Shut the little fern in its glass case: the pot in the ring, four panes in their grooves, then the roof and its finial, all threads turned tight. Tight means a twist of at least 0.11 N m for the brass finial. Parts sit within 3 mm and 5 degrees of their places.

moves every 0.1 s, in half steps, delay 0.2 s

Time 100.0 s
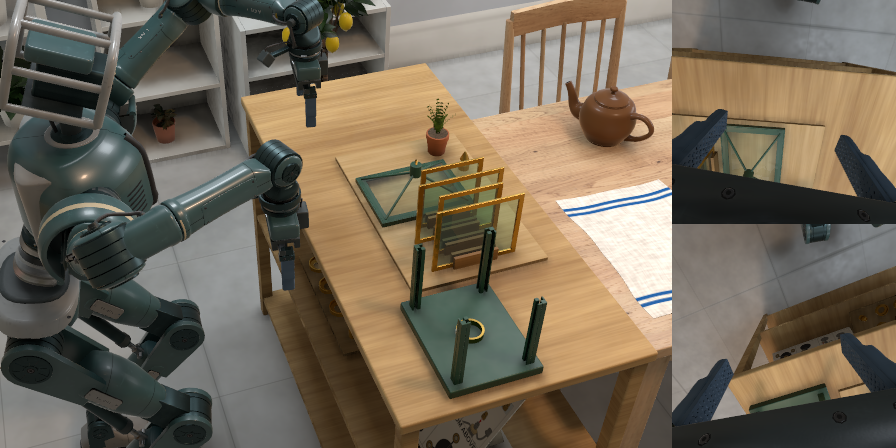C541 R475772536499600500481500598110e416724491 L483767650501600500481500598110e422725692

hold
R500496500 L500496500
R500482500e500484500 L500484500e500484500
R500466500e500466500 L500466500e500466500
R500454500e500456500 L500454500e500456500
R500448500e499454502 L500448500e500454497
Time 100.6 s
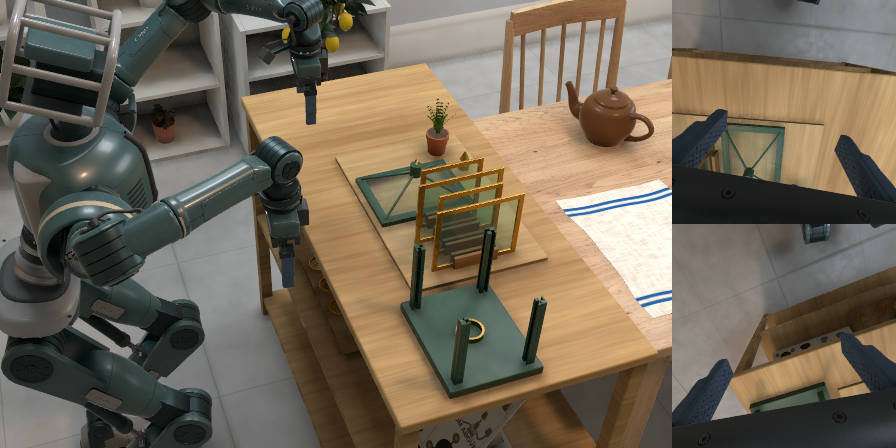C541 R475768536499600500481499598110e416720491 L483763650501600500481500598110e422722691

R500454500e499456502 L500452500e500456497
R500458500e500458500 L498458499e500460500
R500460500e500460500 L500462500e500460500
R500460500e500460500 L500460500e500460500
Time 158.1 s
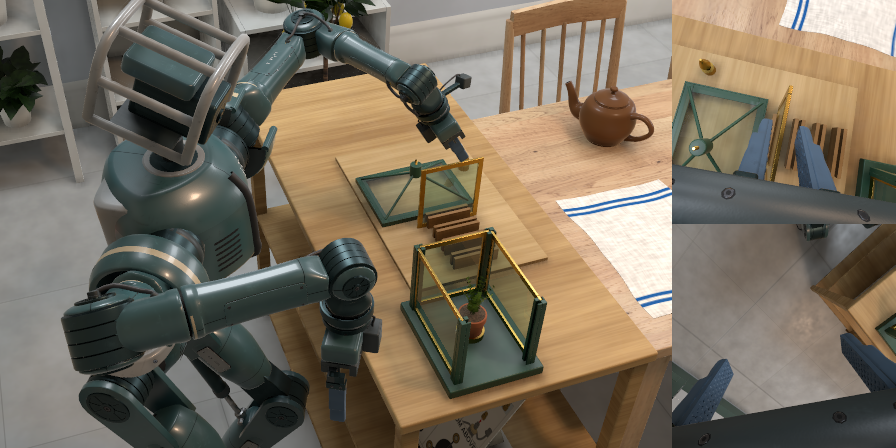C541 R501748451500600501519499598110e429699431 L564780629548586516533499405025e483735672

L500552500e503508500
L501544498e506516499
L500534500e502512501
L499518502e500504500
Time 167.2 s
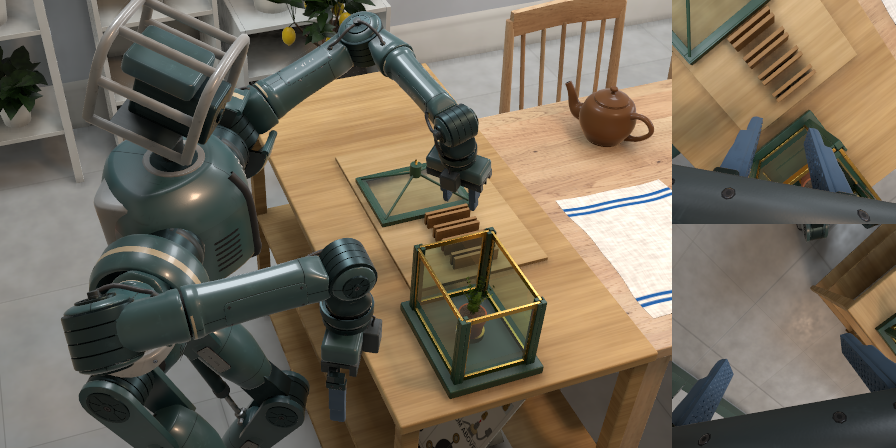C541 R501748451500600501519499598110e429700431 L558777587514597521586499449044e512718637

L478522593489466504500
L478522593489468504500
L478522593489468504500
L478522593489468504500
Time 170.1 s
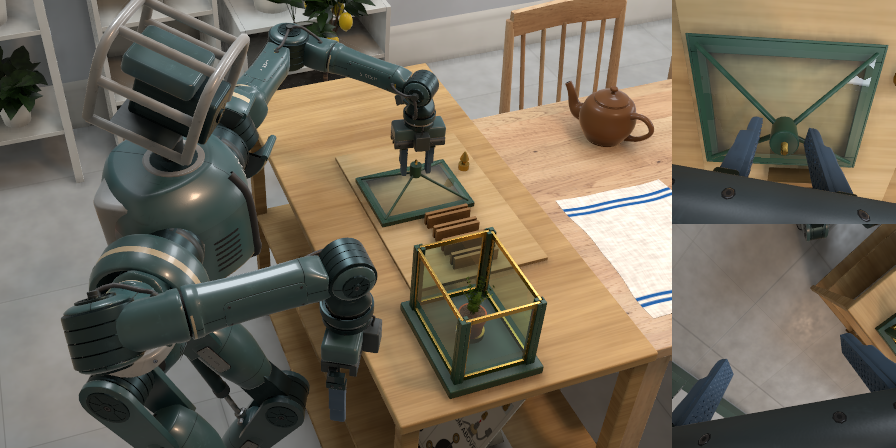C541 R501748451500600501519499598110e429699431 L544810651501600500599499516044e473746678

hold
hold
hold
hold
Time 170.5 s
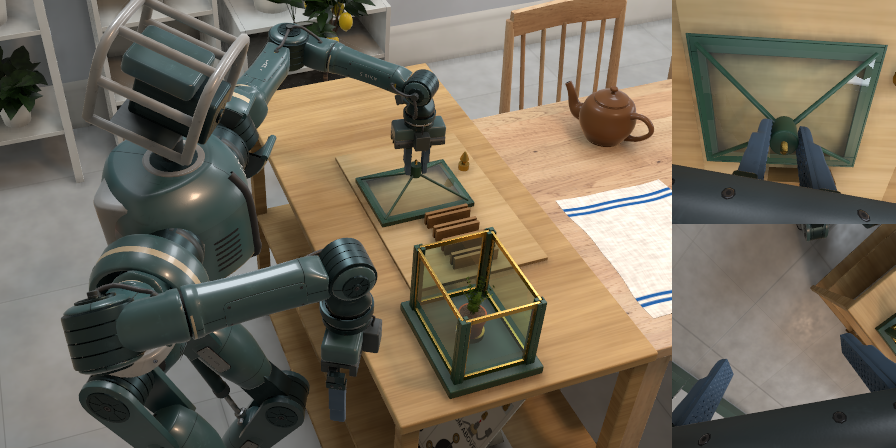C541 R501748450500600501519499598110e429699431 L544810651501600500599499516025e473746678

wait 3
L500502500
hold
hold
L500486500
L501466498
L504434495500504500500
L502408491500510500500
L504398480500518500500e511476493
L505402468500526500500e522468489
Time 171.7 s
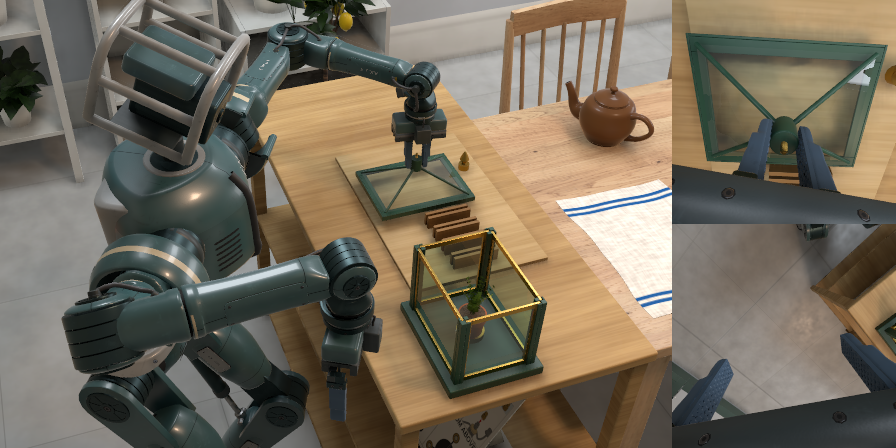C541 R501748451500600501519500598110e429699431 L544800651500600500599500514025e473745678

L510410456501532498500e526468487
L510420449500534500500e532466482
L512432438500536500500e536460478
L513440430498536499500
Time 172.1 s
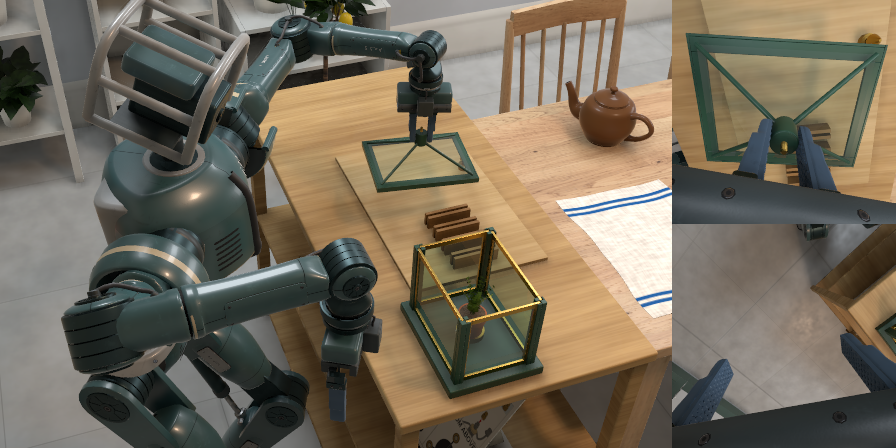C541 R501748451500600501519500598110e429699431 L545780643500600500600500493025e479737675

L513448423500536500500
L514456419500536500500
L515464415500536500500
L514470413498536499500
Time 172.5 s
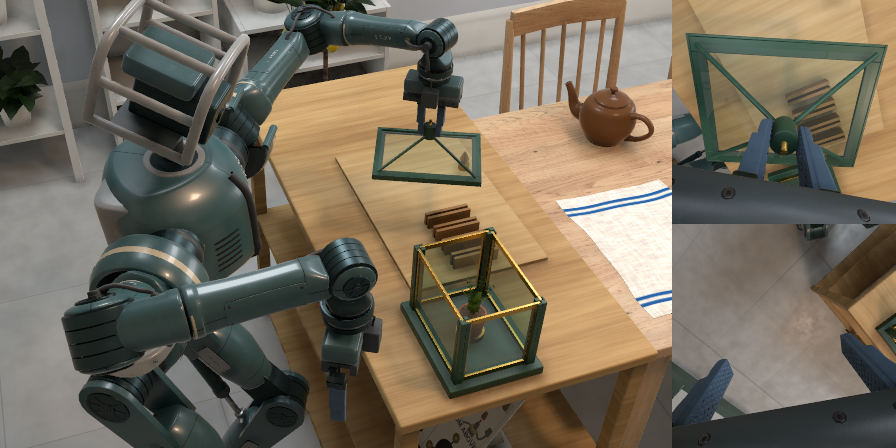C541 R501748451500600501519500598110e429699431 L548767627500600500594500465025e489729668

L515474412498536499500e543464453
L516480410500536500500e543464447
L516484410501534498500
L515486409500534500500
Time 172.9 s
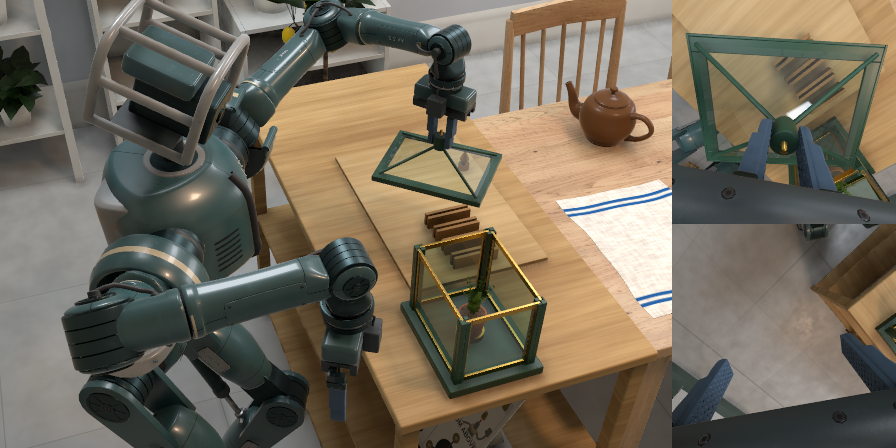C541 R501748451500600500519500598110e429699431 L551761608500600499580500441025e499721657

L516488410498536499500
L516490410498536499500
L515492409500536500500
L516492407500536500500
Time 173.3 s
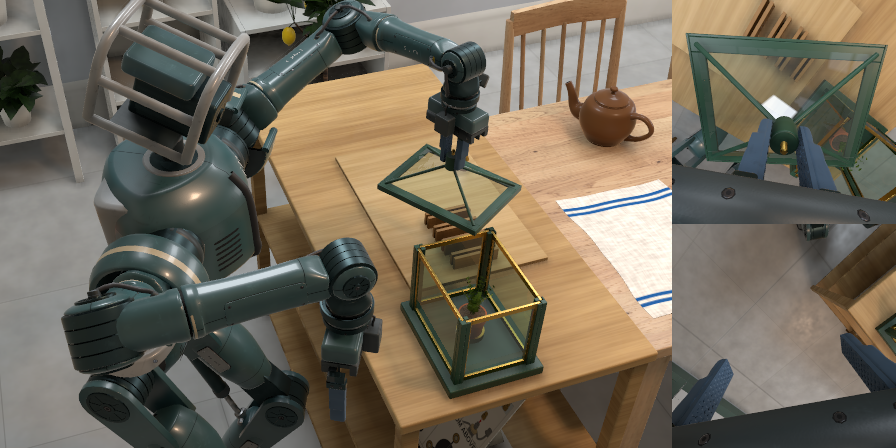C541 R501748451500600501519500598110e429699431 L554759590500600499564500423025e506718647

L515494409500536500500
L515494409498536499500e526490421
L516496407498534499500e522492415
L517498406500530497500
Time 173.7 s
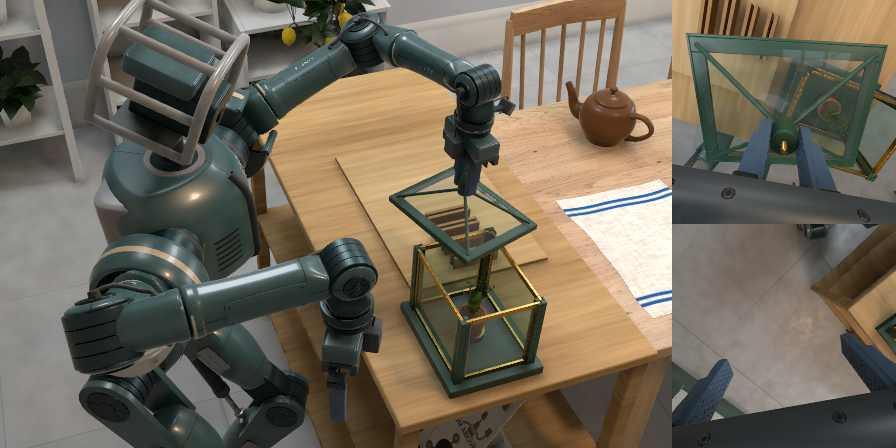C541 R501748451500600501519500598110e429699431 L558758567499600500537500407025e515715626

L514506413501522498500
L511512426500514500500
L508516452
L505516475
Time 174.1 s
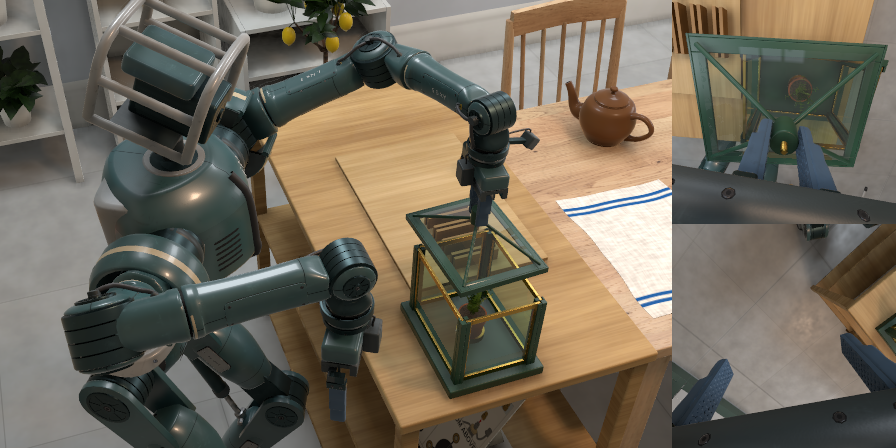C541 R501748450500600501519500598110e429699431 L561759548500600500517500401025e519716607

L502510491
hold
hold
hold
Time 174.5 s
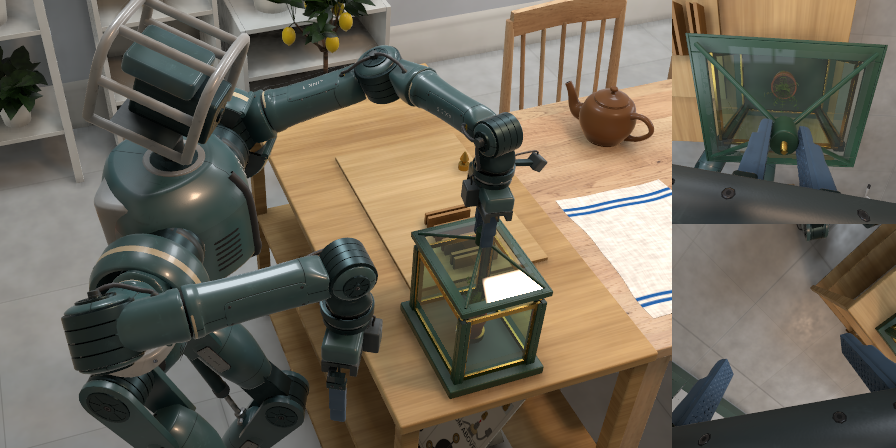C541 R501748451500600501519500598110e429699431 L562762542500600500516500401025e520718604

hold
L500496500500502500500
L499494502
hold
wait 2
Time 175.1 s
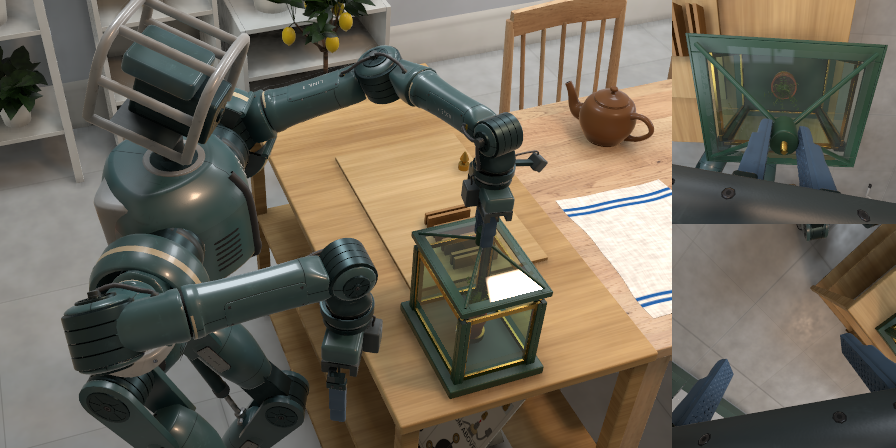C541 R501748451500600501519499598110e429699431 L562762543500600500515500401025e520718604

L500500500
L500504500
L500508500
L500510500
L499508502500498500500
L499508502
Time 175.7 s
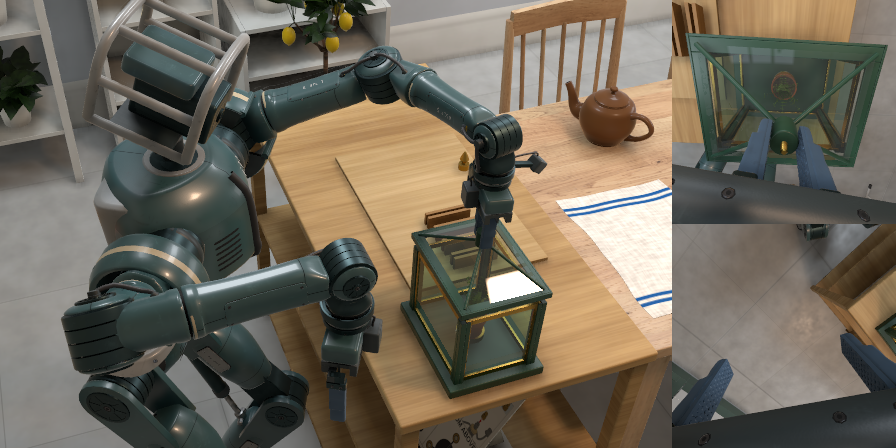C541 R501748451500600501519499598110e429699431 L562763543500600499515500401025e520718604

L498508499
L498508499
L500508500
L500508500
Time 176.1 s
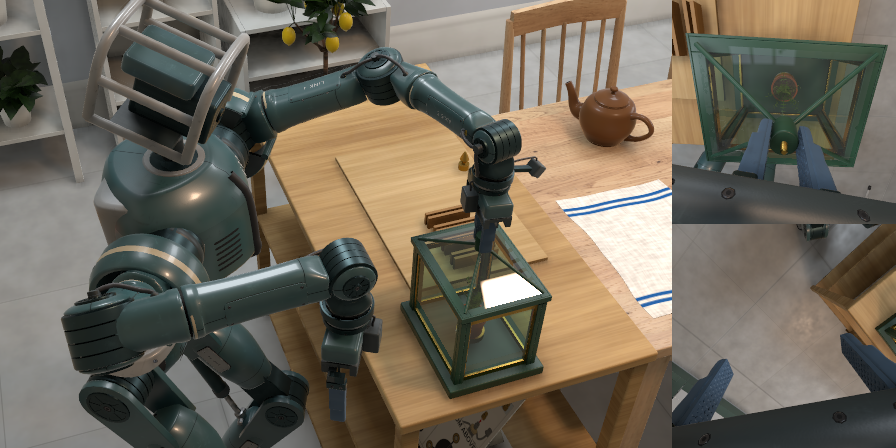C541 R501748451500600501519499598110e429699431 L562766543500600500516500401025e521719605

L500508500
L500508500
hold
L497500500500500500519
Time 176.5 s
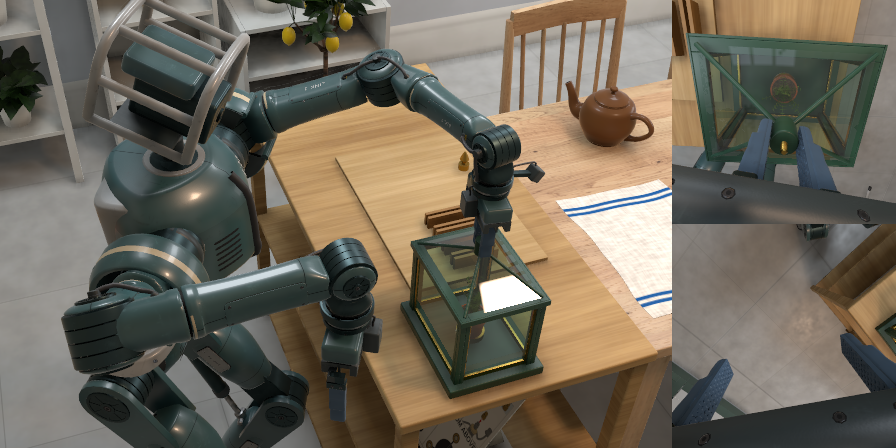C541 R501748451500600501519499598110e429699431 L562768543500600499516499401025e521720605

hold
L500500500
hold
hold
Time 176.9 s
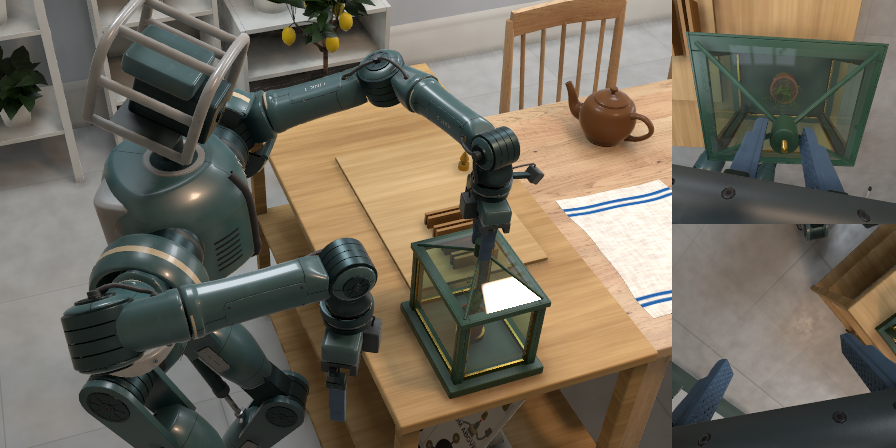C541 R501748451500600501519499598110e429699431 L562769543500600499516499401038e521720605

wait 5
L500502500
hold
L500500500
hold
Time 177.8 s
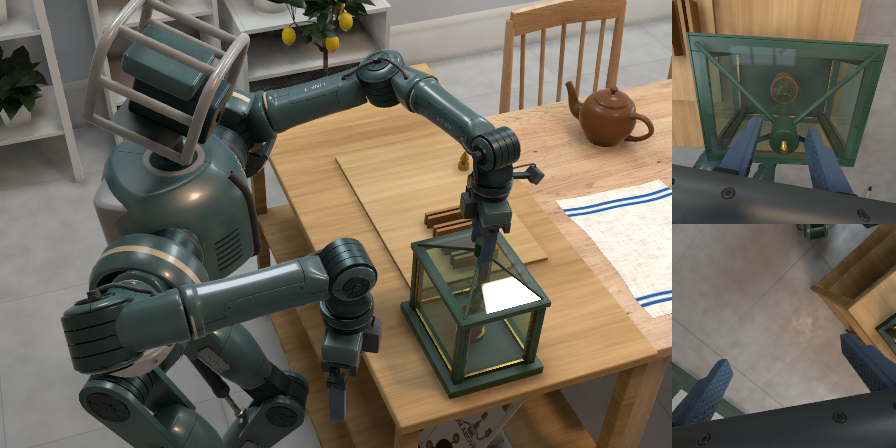C541 R501748451500600501519499598110e429699431 L562769543500600499516499401044e521721605

L500492500
L500478500
L500460500
L500442500
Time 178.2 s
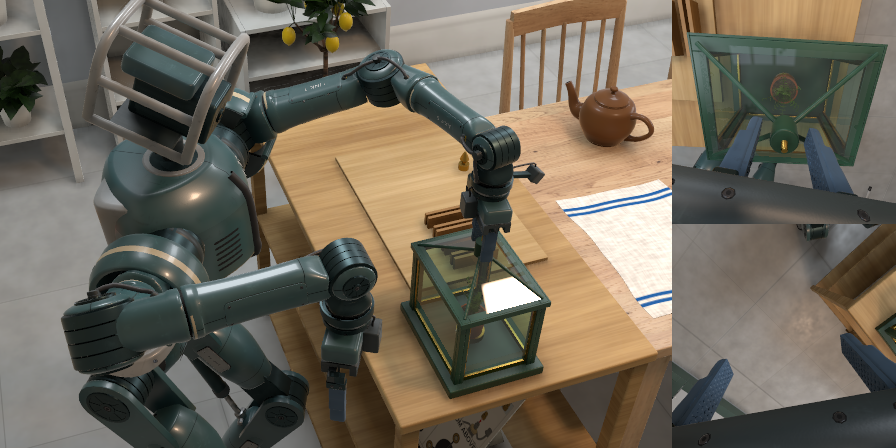C541 R501748451500600501519499598110e429699431 L562768543500600499516500401044e521720605

L501436508
L503442531501502498500
L506462556500504500500
L508488582500506500500
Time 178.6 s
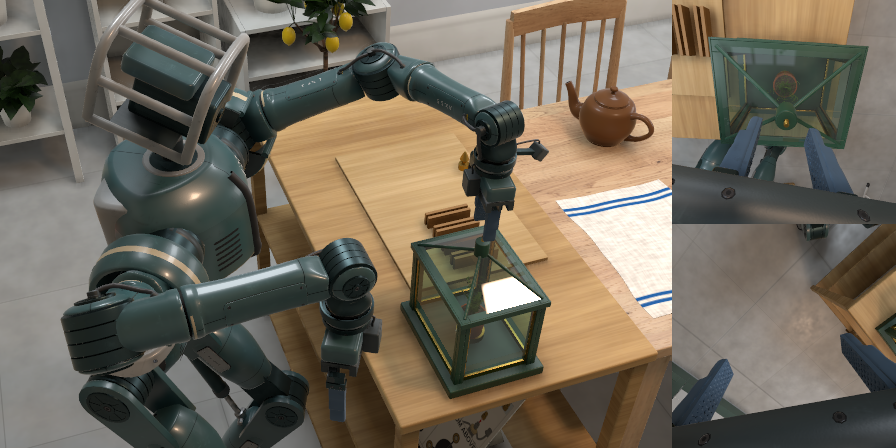C541 R501748450500600501519499598110e429699431 L562754545500600500515500401044e518715605

L510508598500508500500
L509522603500510500500
L508530602500512500500e485516585
L509536600500514500500e481518580
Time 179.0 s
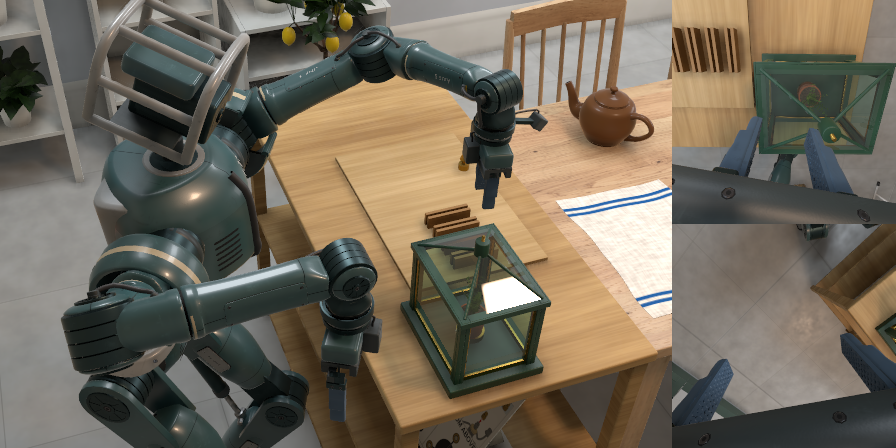C541 R501748451500600501519499598110e429699431 L564755565501600499509499400044e517716622

L509538597500514500500
L509540597502512501500
L509542597502512501500
L507544596500512500500
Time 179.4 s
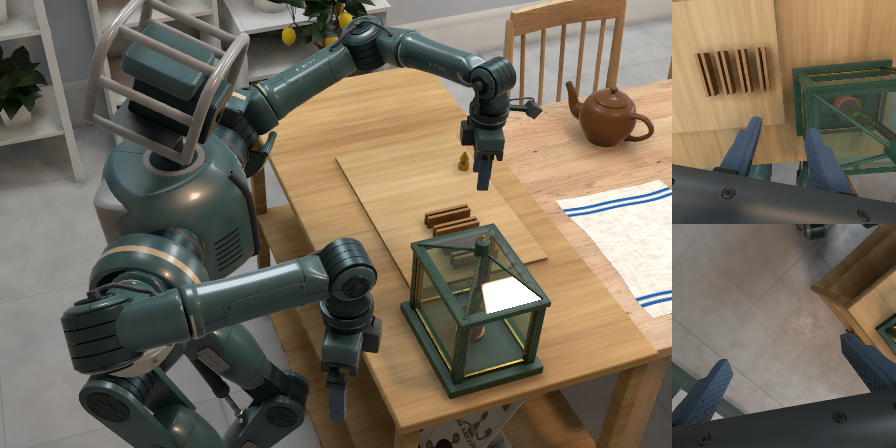C541 R501748451500600501519499598110e429699431 L566763587501600499499499400044e512721639

L508544594500512500500
L508544594500512500500
L508546594500514500500
L508546594500514500500
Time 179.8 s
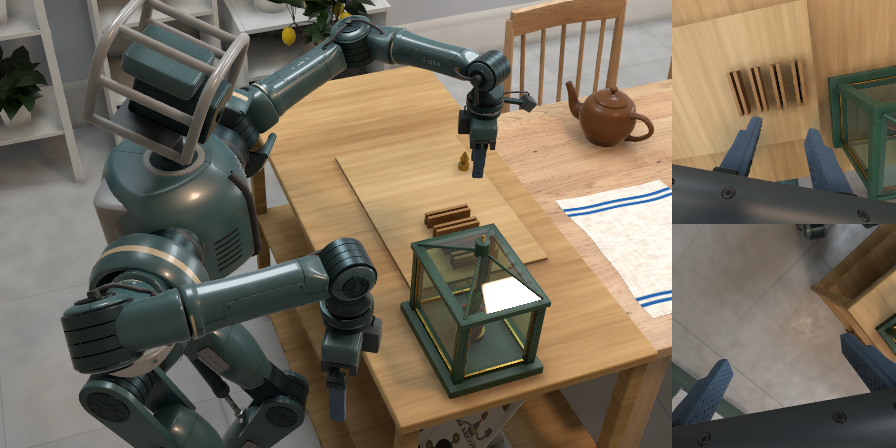C541 R501748451500600501519499598110e429699431 L568773609500600499490499401044e507728651

L508548594500512500500e475520534
L508548594501512498500
L510546593501512498500
L508546594502512501500
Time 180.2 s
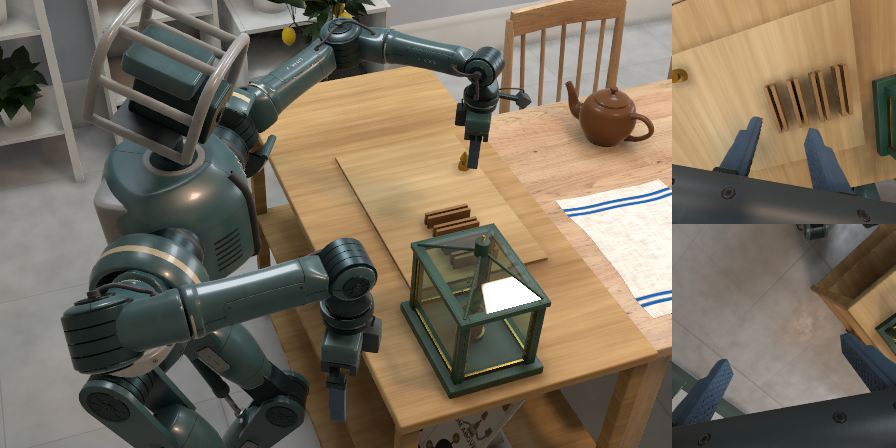C541 R501748451500600501519499598110e429699431 L570782627500600499481499402044e502732658

L508548594500514500500
L510548593500514500500
L508548592501512498500
L508550592501510498500
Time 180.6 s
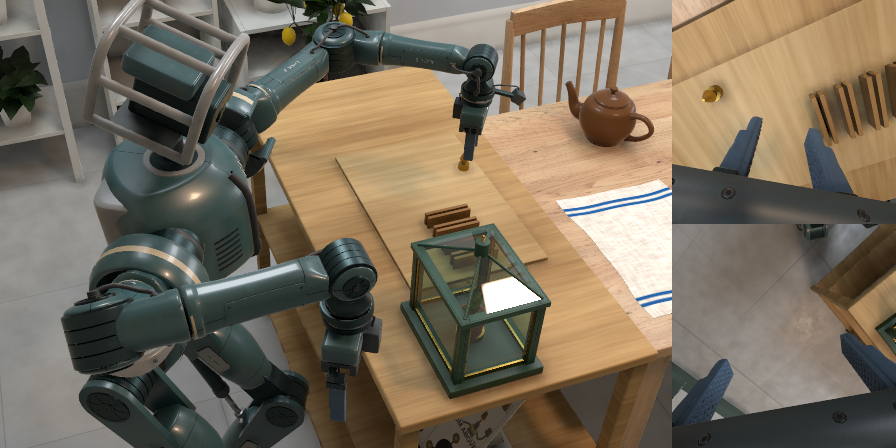C541 R501748451500600501519499598110e429699431 L572794650500600499470499405044e498739663

L508548589500510500500
L508544576
L506538559501504498500
L504530539
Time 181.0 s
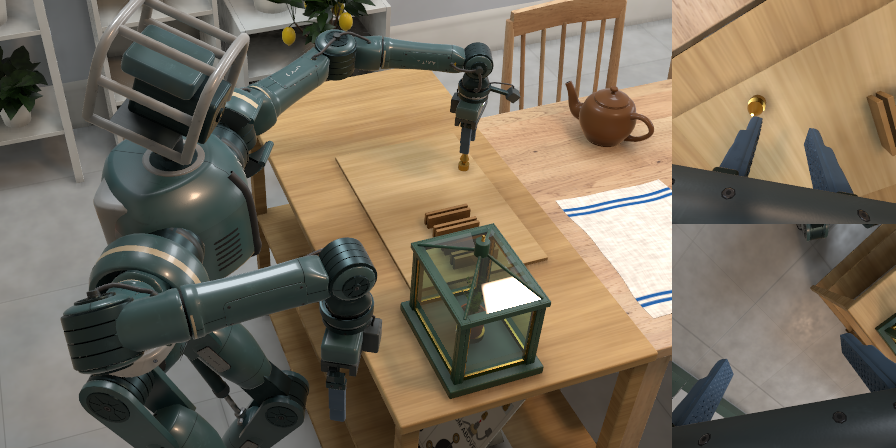C541 R501748451500600501519499598110e429699431 L574805670500600499464499407044e499743663

L504520521
hold
hold
hold
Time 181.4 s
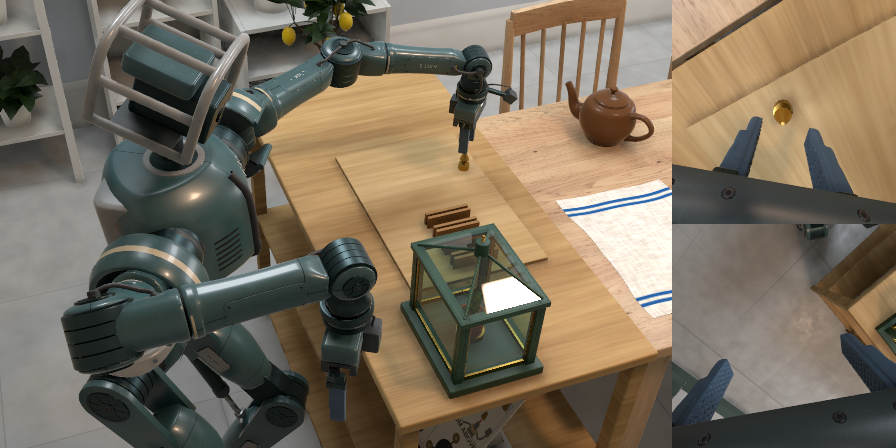C541 R501748451500600501519499598110e429699431 L575809675501600500463500407044e501746661

L499500502
hold
hold
L500508500
L500520500
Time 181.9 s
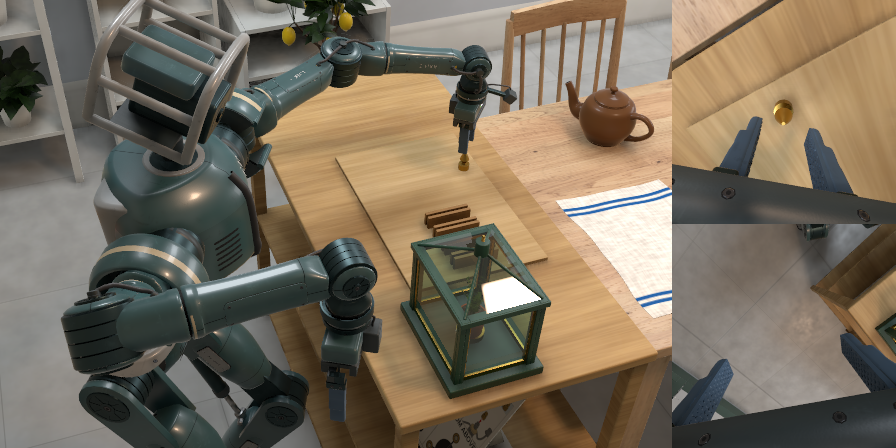C541 R501748451500600501519499598110e429699431 L574809675501600500463500407044e501746661

L502534501
L502544501
L500546500
L500542500
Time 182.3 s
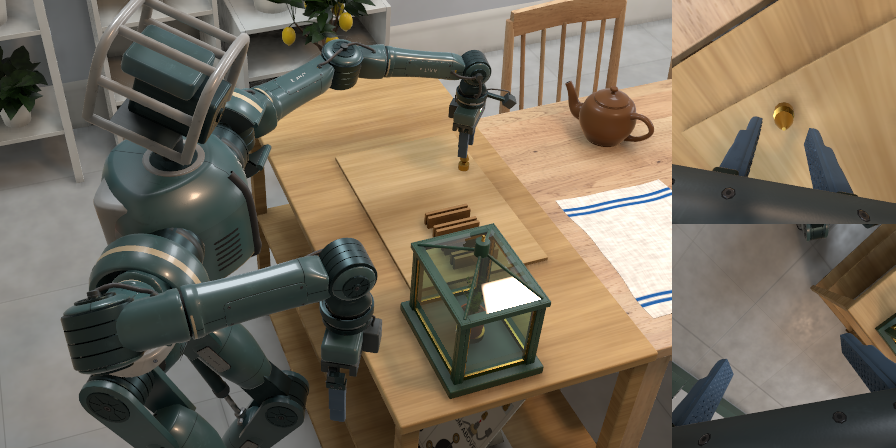C541 R501748451500600501519499598110e429699431 L575815676501600500463500407044e502748660

L500534500
L500526500
L500514500
hold
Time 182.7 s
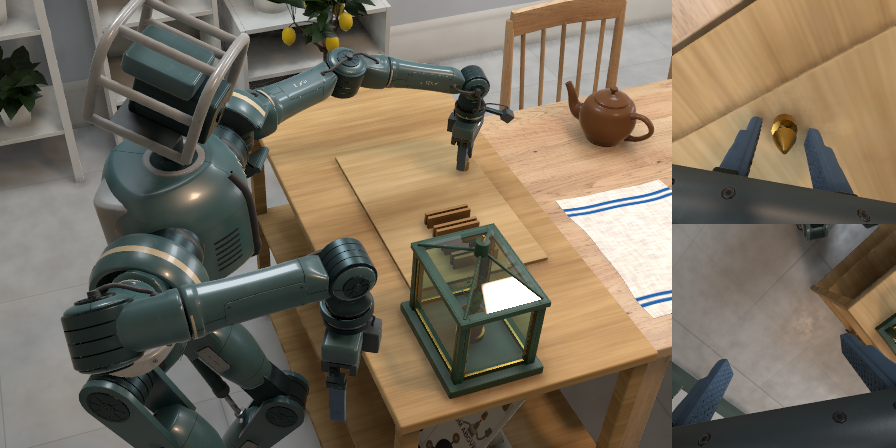C541 R501748451500600501519499598110e429699431 L574823675501600500463500407044e503752659

hold
L500500500500500500460
L500500500500500500460
L500500500500500500460
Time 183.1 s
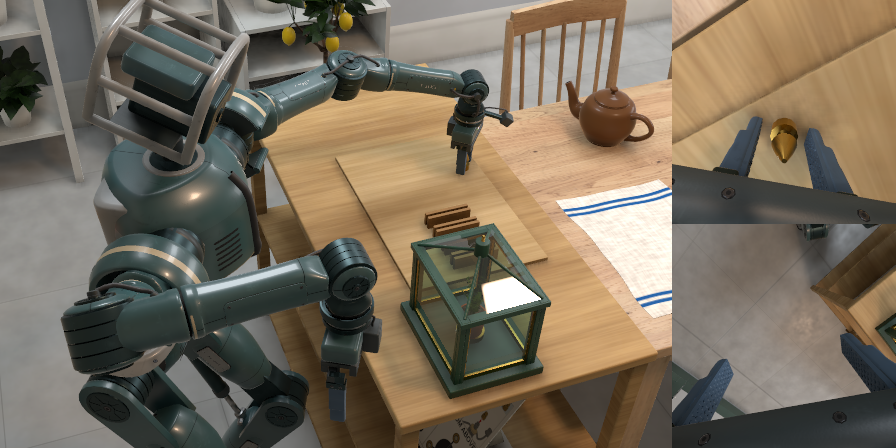C541 R501748451500600501519499598110e429699431 L575824675501600500463500407044e503752659

L500500500500500500465
hold
hold
hold
